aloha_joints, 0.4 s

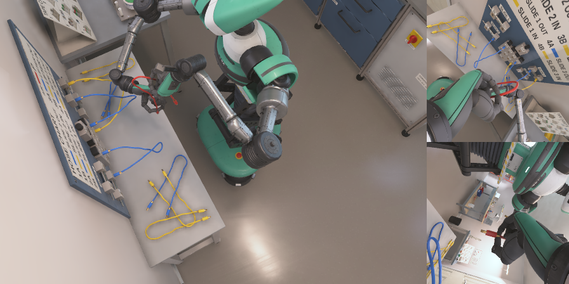R joints 79 40 -87 86 -19 74 6, 432 25 1010, 10 96 -25, -99 12 7, 0, tips 18 37 105, 19 52 107, 6 44 71, -10 40 64, -21 39 57. L joints 116 51 -73 127 -88 77 -16, 414 12 1231, 29 -87 -41, -50 -50 71, 0, tips 17 -37 107, 19 -53 109, 6 -45 62, -10 -44 56, -22 -42 51. Torso joints 267. Base. Camera 498 672 2209, -15 -33 -93, -88 48 -2
[2.027, 0.897, -1.278, 2.218, -1.534, 1.348, -0.283, 0.00, 0.017, -0.037, 0.107, 0.019, -0.053, 0.109, 0.006, -0.045, 0.062, -0.010, -0.044, 0.056, -0.022, -0.042, 0.051, 1.387, 0.697, -1.518, 1.495, -0.332, 1.292, 0.107, 0.00, 0.018, 0.037, 0.105, 0.019, 0.052, 0.107, 0.006, 0.044, 0.071, -0.010, 0.040, 0.064, -0.021, 0.039, 0.057, 0.267, 0.000, 0.000, 0.000]

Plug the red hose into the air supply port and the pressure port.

[2.028, 0.897, -1.278, 2.218, -1.534, 1.348, -0.283, 0.00, 0.019, -0.050, 0.101, 0.021, -0.042, 0.101, 0.006, -0.045, 0.062, -0.010, -0.043, 0.056, -0.022, -0.042, 0.050, 1.387, 0.697, -1.518, 1.495, -0.332, 1.292, 0.107, 0.00, 0.020, 0.057, 0.093, 0.023, 0.033, 0.093, 0.006, 0.044, 0.066, -0.010, 0.040, 0.060, -0.021, 0.039, 0.054, 0.267, 0.000, 0.000, 0.000]
